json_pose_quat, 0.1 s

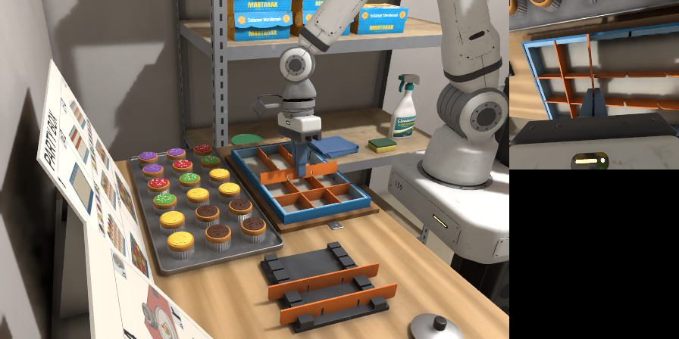R 437 -32 825, -2 21 -98, 10 -97 -21, 1. Base. Camera 760 723 1250, -25 -85 -46, -96 27 2
{"arm": {"position": [0.437, -0.032, 0.825], "rotation": [0.104, -0.993, -0.053, 0.006], "gripper": 0.001}, "base": [0.000, 0.000, 0.000]}

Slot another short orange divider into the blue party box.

{"arm": {"position": [0.437, -0.034, 0.820], "rotation": [0.066, -0.996, -0.053, 0.005], "gripper": 0.000}}
